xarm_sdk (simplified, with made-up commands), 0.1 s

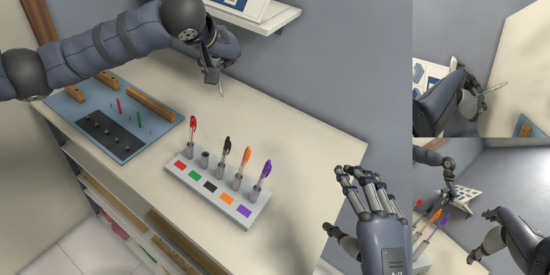R 542 -253 181, 67 60 -43, 32 29 90, 96, tips 15 -12 123, 21 106 124, 4 106 125, -13 107 122, -28 104 102. L 664 108 230, 28 41 -87, -88 46 -7, 0, tips 17 -36 106, 19 -53 108, 7 -44 64, -10 -42 58, -22 -41 52. Base. Camera 214 -182 553, 58 38 -72, 61 -79 8
right.set_servo_cartesian([541.9, -253.3, 180.7, 115.3, 0.0, 131.9])
right.set_gripper_position(850)
right.move_thumb(15.0, -12.1, 123.1)
right.move_index(21.1, 105.7, 124.2)
right.move_middle(4.0, 106.4, 125.3)
right.move_ring(-12.5, 106.7, 121.6)
right.move_little(-28.2, 104.4, 102.2)
left.set_servo_cartesian([664.3, 108.4, 230.2, -175.4, 29.7, -115.3])
left.set_gripper_position(0)
left.move_thumb(17.1, -36.1, 105.7)
left.move_index(18.8, -53.5, 108.1)
left.move_middle(6.7, -44.1, 64.3)
left.move_ring(-9.7, -41.9, 57.6)
left.move_little(-21.8, -40.9, 51.9)
base.move(0.0, 0.0, 0.0)

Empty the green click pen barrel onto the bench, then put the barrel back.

right.set_servo_cartesian([541.8, -253.2, 180.8, 115.3, 0.0, 131.9])
right.move_thumb(14.9, -12.0, 123.1)
right.move_index(21.1, 105.6, 124.3)
right.move_middle(3.9, 106.3, 125.3)
right.move_ring(-12.6, 106.7, 121.6)
right.move_little(-28.2, 104.3, 102.2)
left.set_servo_cartesian([677.0, 117.3, 215.3, -175.4, 23.4, -108.4])
left.move_thumb(17.8, -39.8, 104.1)
left.move_index(19.3, -49.6, 105.9)
left.move_middle(6.6, -44.1, 64.2)
left.move_ring(-9.9, -41.3, 58.3)
left.move_little(-21.3, -40.9, 52.7)
base.move(0.1, 0.0, 0.0)
